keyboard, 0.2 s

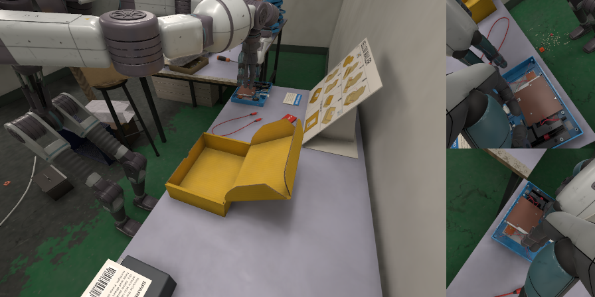R 69 407 814, -18 87 -46, 31 49 81, 119, tips 21 -13 152, 30 127 154, 6 129 155. L 144 445 986, 11 95 30, 34 -32 89, 7, tips 25 -38 133, 27 -78 135, 8 -54 93. Base. Camera 533, -4 70 72, 100 5 0

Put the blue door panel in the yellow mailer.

R> d1 f25 L> d2 f25 s1 x1
